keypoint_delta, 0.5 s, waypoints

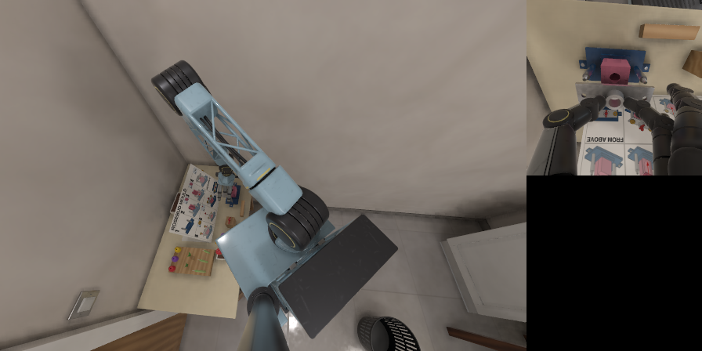R -242 1047 528, -17 99 0, -8 -1 -100, 28, tips 0 -26 175, 30 96 176, 0 25 177, -30 95 176. Base. Camera 1181, 0 86 50, 100 0 0

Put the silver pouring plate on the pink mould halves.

R525504499500499484503500514t500514495i500500500m500478492r500500500 B500500500
